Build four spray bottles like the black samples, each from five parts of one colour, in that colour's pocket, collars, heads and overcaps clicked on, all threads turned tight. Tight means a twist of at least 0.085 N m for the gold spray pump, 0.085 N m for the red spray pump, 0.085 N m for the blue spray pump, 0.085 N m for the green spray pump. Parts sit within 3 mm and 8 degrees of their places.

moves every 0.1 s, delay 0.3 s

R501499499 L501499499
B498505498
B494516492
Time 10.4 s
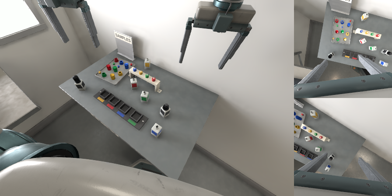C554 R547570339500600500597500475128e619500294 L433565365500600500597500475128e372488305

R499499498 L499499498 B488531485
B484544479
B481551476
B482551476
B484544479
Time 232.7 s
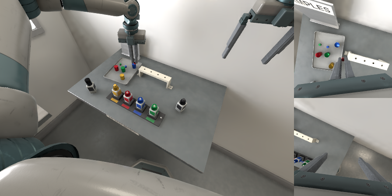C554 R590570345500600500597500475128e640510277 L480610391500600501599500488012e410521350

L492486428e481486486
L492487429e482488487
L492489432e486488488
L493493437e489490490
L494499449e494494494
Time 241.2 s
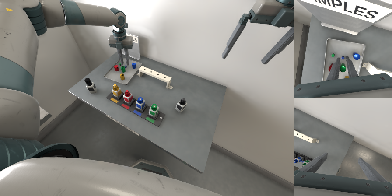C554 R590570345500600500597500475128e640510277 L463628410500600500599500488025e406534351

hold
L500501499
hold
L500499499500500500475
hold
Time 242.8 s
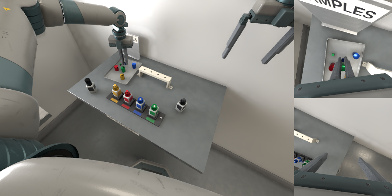C554 R590570345500600500597500475128e640510277 L463624409500600500599500488012e405532350

L523481431e492480491
L524482430e497481493
L524483429e501482495
L524483429e505482496
L524483429e509481497
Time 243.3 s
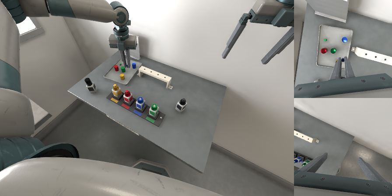C554 R590570345500600500597500475128e640510277 L471615388500600501599500488012e400522346

L524483429e513481498
L525484429e518480500
L524485430e522480501
L523487432e527480502
L520492441e527484503
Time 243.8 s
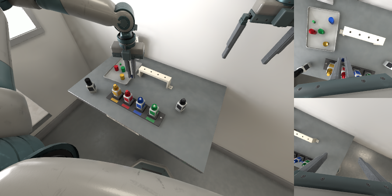C554 R590570346500600500597500475128e640510277 L480608360500600501599500488012e401514344

L516499453
L511505468
L506508482
L502507492
hold
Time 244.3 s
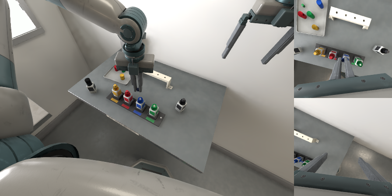C554 R590570346500600500597500475128e640510277 L489604335500600501599500488012e410506344

hold
hold
L500500499
hold
hold
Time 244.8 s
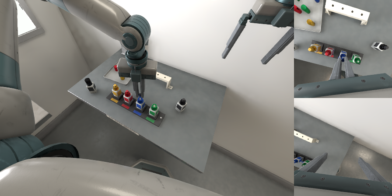C554 R590570346500600500597500475128e640510277 L490606330500600500599500488012e414506345

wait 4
L499502499
L499504498
L499507498
L499508498
L499508499
L499508499
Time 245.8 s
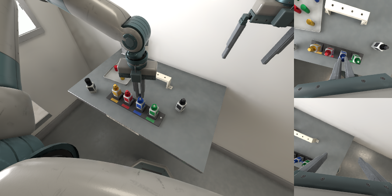C554 R590570346500600500597500475128e640510277 L491607330500600500599500488012e414507346

L499507499
L499506499
L499506499
L499506499
L500506499
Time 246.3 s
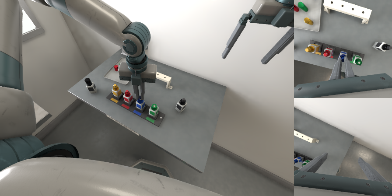C554 R590570346500600500597500475128e640510277 L490610330500600500599500488012e414509347

L499506499
L499507499
L499505499
L499503499
L499500499
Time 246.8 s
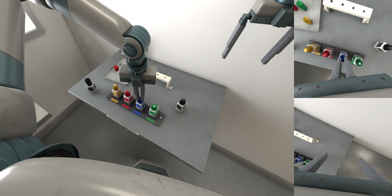C554 R590570346500600500597500475128e640510277 L491612330500600500599500488012e415510348

L499496499
L499493499
hold
hold
L499497498
hold
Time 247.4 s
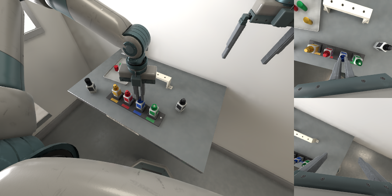C554 R590570346500600500597500475128e640510277 L490611330500600500599500488012e415510347

hold
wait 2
L500502499
L500505499
L500506499
L499503499500500500512
